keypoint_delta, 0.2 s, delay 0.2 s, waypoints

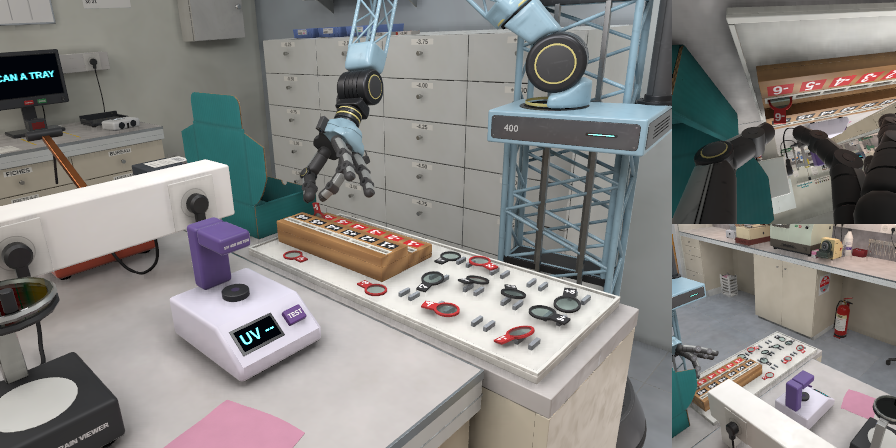R -56 331 1087, -38 69 -62, 68 -25 -69, 23, tips 0 -25 176, 30 121 160, 0 22 178, -30 121 159. Camera 430, -2 35 94, 100 5 0

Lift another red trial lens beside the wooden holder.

R464467407523549576544546533t500489500i500504497m500512500r500503498
